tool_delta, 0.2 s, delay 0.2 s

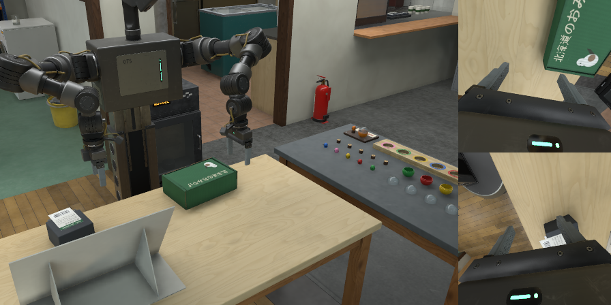R -458 746 1319, 0 100 0, 50 0 -87, 85. L 37 743 1475, 0 100 0, -59 0 81, 100. Base. Camera 916, 0 44 90, 100 0 0

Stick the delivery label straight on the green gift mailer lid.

R422492495491537584471 L499500500 B500500500
